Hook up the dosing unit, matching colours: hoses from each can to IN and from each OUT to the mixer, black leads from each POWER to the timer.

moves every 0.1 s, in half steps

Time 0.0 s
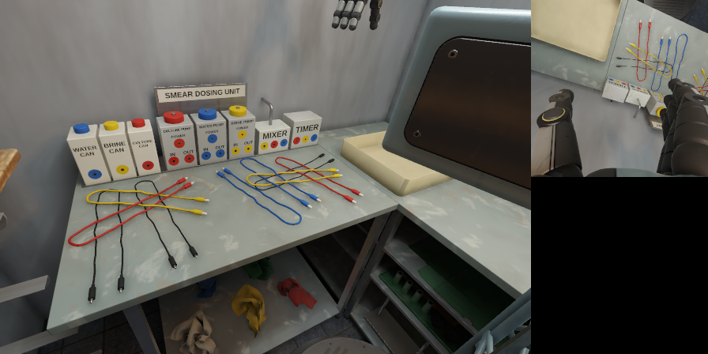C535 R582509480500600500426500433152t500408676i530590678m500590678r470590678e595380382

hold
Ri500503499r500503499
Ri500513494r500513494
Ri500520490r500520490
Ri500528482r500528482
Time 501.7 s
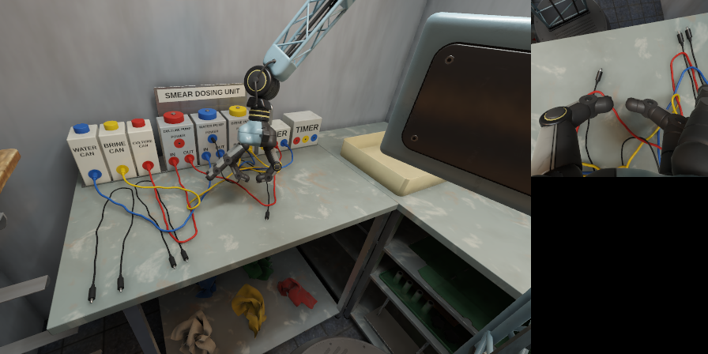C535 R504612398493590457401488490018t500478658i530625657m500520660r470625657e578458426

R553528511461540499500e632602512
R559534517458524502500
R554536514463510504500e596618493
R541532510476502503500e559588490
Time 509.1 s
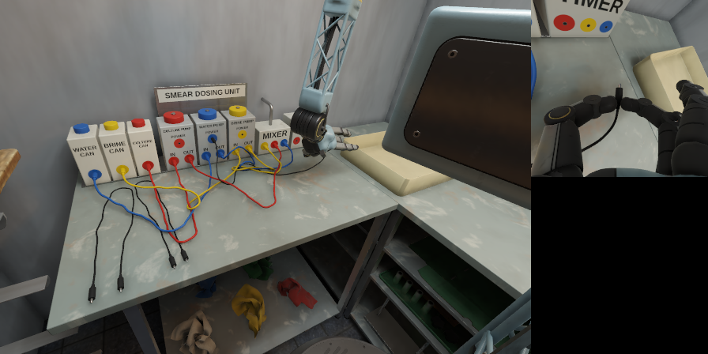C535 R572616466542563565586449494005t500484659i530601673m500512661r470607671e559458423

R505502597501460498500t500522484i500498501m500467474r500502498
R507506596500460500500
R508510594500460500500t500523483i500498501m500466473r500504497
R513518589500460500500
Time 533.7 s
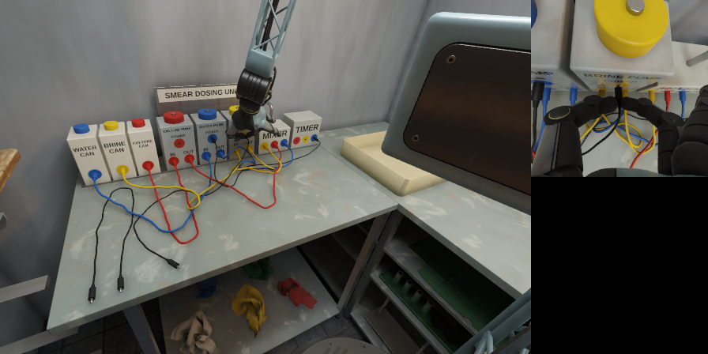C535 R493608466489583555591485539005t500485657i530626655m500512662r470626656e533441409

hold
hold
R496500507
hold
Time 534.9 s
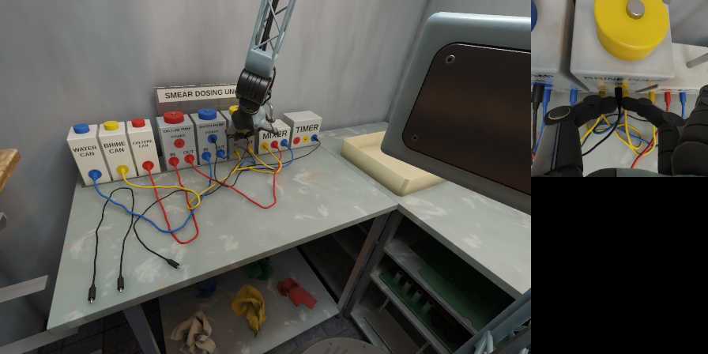C535 R493608467489582556591485539005t500484657i530626655m500512662r470626656e533441409

R503502497515496506500t500499500
R504506493531494515500t500499500m500502500
R507508490542492521500t500497500m500503500e519564527
R505508489550490523500t500495500m500505500e466576503
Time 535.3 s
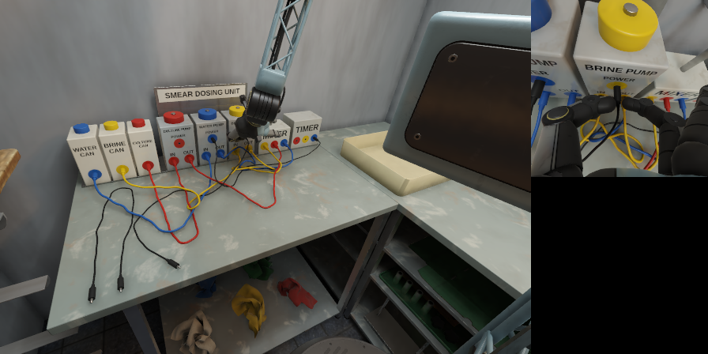C535 R494608466479566572590485540010t500482657i530626655m500515663r470626656e538449414

R502510486551488525500e453592497
R502512486549490525500t500498500m500504499
R507512492535494516500t500500501i500499501m500501498r500499501
R504510495518496509500t500502500
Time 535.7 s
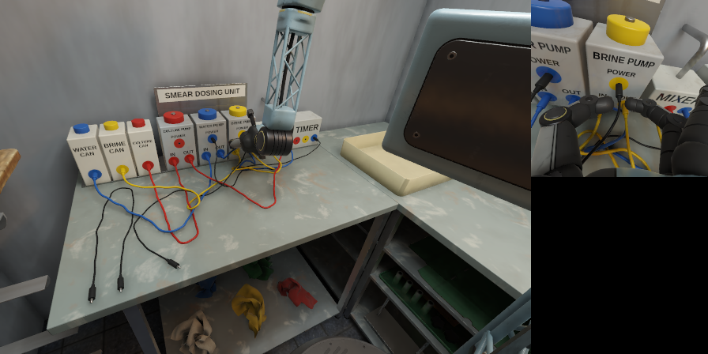C535 R494610464466539586590486542016t500479657i530626656m500518661r470626656e532467414

R499504498509498505500t500502501m500499499
R501502498t500501500i500499501
hold
hold
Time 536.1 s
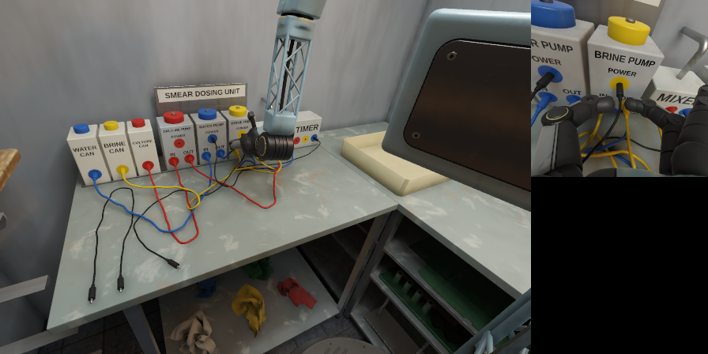C535 R494610464466536586590486542014t500481658i530625657m500518661r470625657e531470414

Rm500498499
Rt500504500m500495499
Rm500494499
Rt500504500m500495500
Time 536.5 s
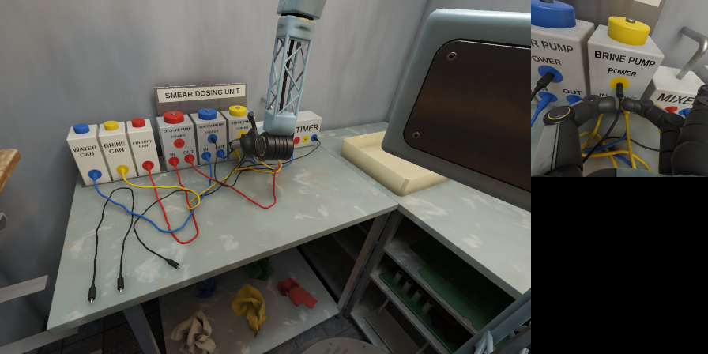C535 R494610464466536587590486542006t500483658i530625657m500513660r470625657e531470414

Rt500504500m500495500
Rt500504500m500495500
Rt500504500m500495500
Rt500504500m500495500
Rt500502500m500499500
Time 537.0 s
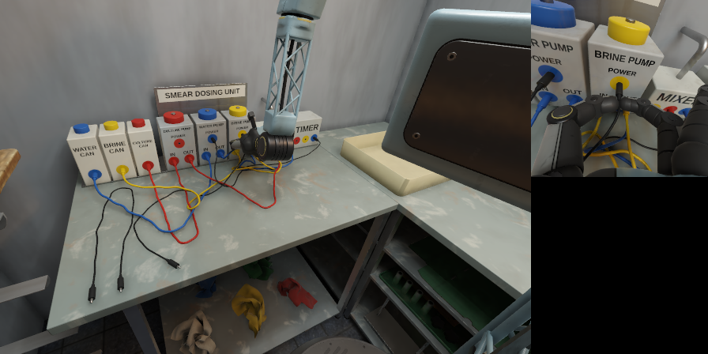C535 R494610464466536587590486542000t500486659i530625657m500510661r470625657e531470414

Rt500503498i500499501m500494497r500498502
Rt500504497i500498502m500493496r500496504
R499498504i500497503r500495504
R498496506r500497503
R498496508i500497502
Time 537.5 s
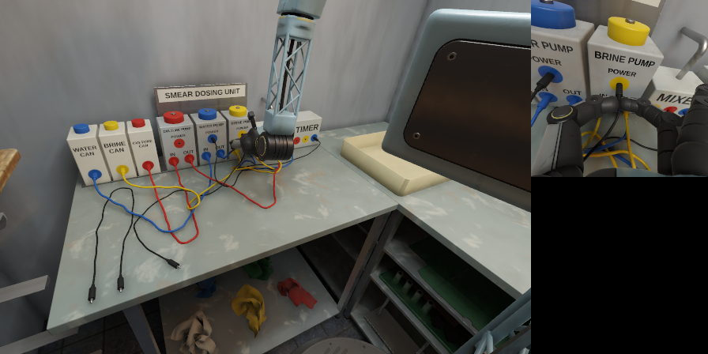C535 R494610464466536587590486542000t500487658i530622659m500510660r470620661e531470414

R497498510t500504498i500497502m500492496r500496503
R494498513t500505498i500497502m500491496r500498502
R492496521i500495504m500490495r500498501
R492494521t500506497r500498501
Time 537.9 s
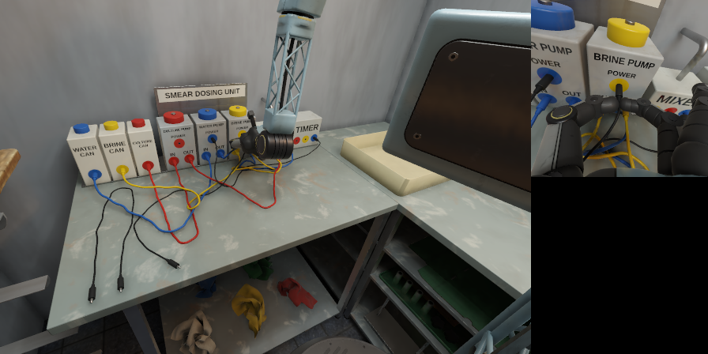C535 R494610465466537586590486542000t500487657i530618662m500510660r470618663e532470414

R490492520m500489495r500498501
R492498519t500507497m500488494r500497502
R496500522i500498501m500487494
R494500521
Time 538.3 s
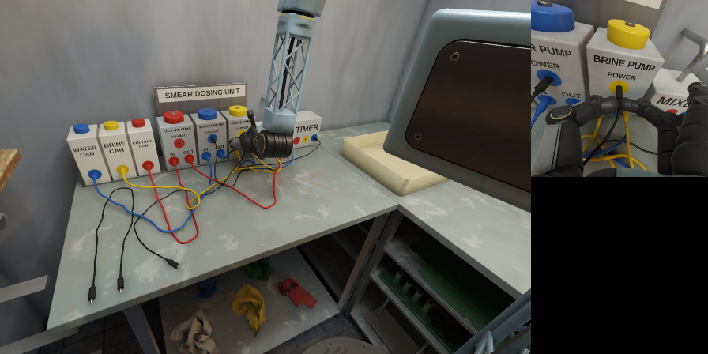C535 R493609466465537586590486542001t500486657i530615665m500510660r470616664e532469414

R492498521t500509496m500486493r500498502
hold
Ri500499501m500484492r500498502
R496498515
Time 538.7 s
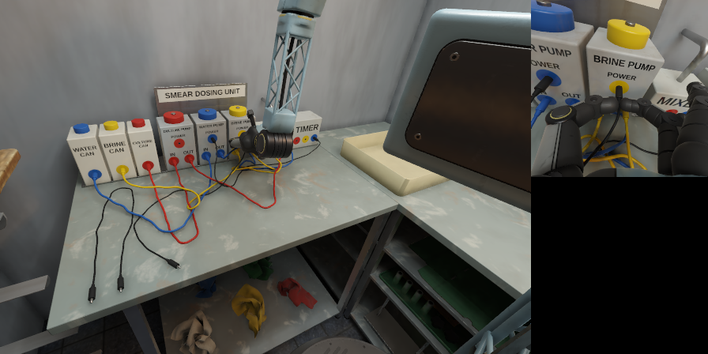C535 R493609466465537586590486542001t500486657i530613666m500510659r470613666e532469414

R498500508t500510496i500498501m500483492
R498500506t500511495i500498501m500482491
R498500506
Rt500512494i500499501m500481489r500500499
hold
